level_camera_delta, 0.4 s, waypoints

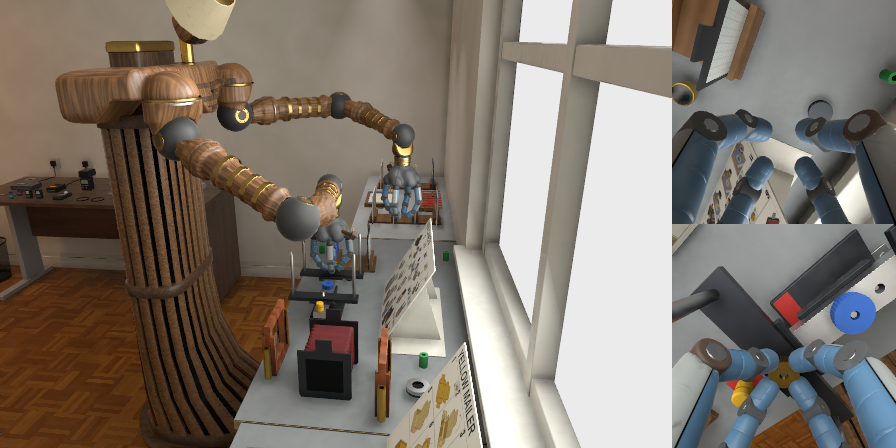R -29 720 1556, 0 100 0, -100 0 6, 21, tips 0 -21 177, 20 0 177, 0 20 177, -21 0 177. L 226 597 1755, 0 100 -1, 46 1 89, 38, tips 0 29 179, 29 0 179, 0 -29 179, -29 0 179. Base. Camera 835, -1 34 94, 100 2 0

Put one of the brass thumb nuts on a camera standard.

R500500500500512500485t500519489i474500484m501474484r525500485 L500500500500500500501t500500500i500500500m500500500r500500500 B500500500
